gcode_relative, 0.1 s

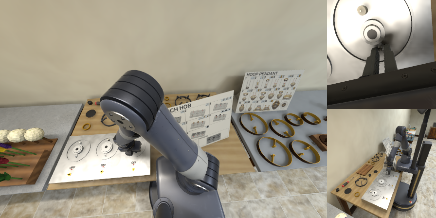R 217 312 79, 0 0 -100, -9 -100 0, 12. Base. Camera 13 149 778, 59 -5 -81, -9 -100 0

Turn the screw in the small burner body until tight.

G91 G1 X1.0 Y-2.0 Z0.0 A-0.1 B-0.1 C12.8 S12.1
